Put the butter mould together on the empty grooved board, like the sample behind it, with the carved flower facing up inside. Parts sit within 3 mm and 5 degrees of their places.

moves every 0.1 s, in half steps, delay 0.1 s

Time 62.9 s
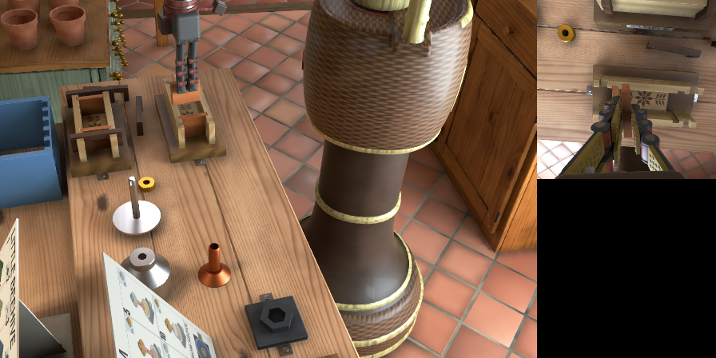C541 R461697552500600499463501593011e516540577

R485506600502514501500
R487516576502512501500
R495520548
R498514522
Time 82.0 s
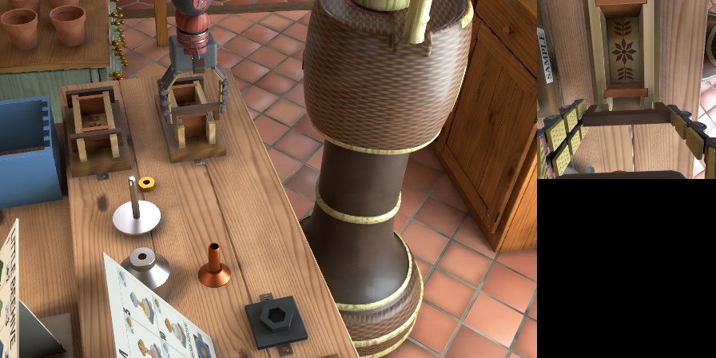C541 R468710539500600501596500527107e513549565

R503520502
R502520501
R502518501
R502516501
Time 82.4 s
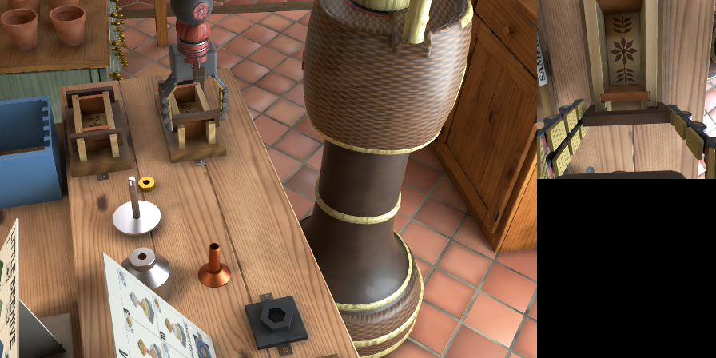C541 R467716539500600501596500527107e510553564

R502514504
R503512502
hold
hold
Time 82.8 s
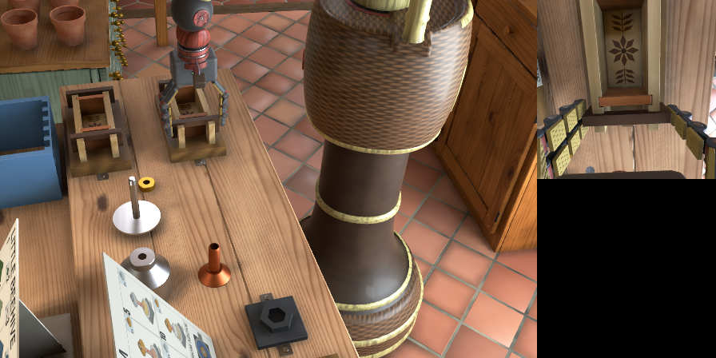C541 R468719539500600501596500527107e509555563

hold
R503496502500500500519
hold
hold
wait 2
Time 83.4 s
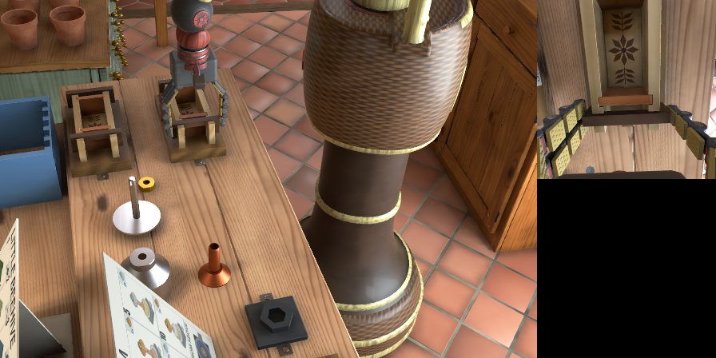C541 R468719539500600501596500527110e509555563

hold
hold
R501498503
R501494503
R502472501
